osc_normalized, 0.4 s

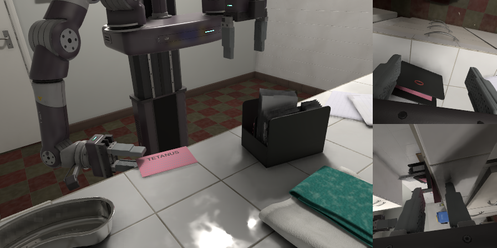R 409 -340 974, 73 68 1, -1 2 -100, 32. L 413 -24 1173, 0 0 -100, 0 100 0, 94. Camera 933 -530 1332, -76 47 -45, 55 83 -6

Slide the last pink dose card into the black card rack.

[0.007, 0.002, 0.005, 0.002, 0.007, -0.012, 0.60, 0.001, 0.003, 0.000, 0.000, 0.000, 0.001, -1.00]
